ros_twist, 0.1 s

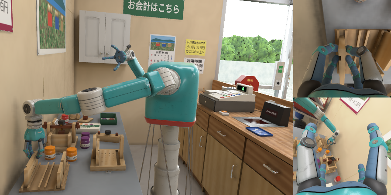R 392 -156 1277, 21 98 -7, 97 -21 -13, 126, tips 0 -73 123, 72 0 123, 0 72 123, -72 0 123. L 558 411 855, 0 0 -100, -40 -92 0, 21, tips 0 16 124, 18 0 124, 0 -18 124, -18 0 124. Base. Camera -59 1330 1332, 15 -97 -19, -98 -16 6

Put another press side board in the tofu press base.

right_twist: {linear: {x: 0.000, y: 0.000, z: 0.000}, angular: {x: 0.00, y: 0.00, z: 0.00}}
right_gripper: {position: 0.126}
right_thumb: {thumb_x: 0.000, thumb_y: 0.000, thumb_z: 0.000}
right_index: {index_x: 0.000, index_y: 0.000, index_z: 0.000}
right_middle: {middle_x: 0.000, middle_y: 0.000, middle_z: 0.000}
right_ring: {ring_x: 0.000, ring_y: 0.000, ring_z: 0.000}
left_twist: {linear: {x: 0.000, y: 0.000, z: 0.000}, angular: {x: 0.00, y: 0.00, z: 0.00}}
left_gripper: {position: 0.017}
left_thumb: {thumb_x: 0.000, thumb_y: -0.040, thumb_z: -0.008}
left_index: {index_x: -0.053, index_y: 0.000, index_z: -0.013}
left_middle: {middle_x: 0.000, middle_y: 0.049, middle_z: -0.013}
left_ring: {ring_x: 0.018, ring_y: 0.000, ring_z: -0.009}
cmd_vel: {linear: {x: 0.000, y: 0.000}, angular: {z: 0.00}}
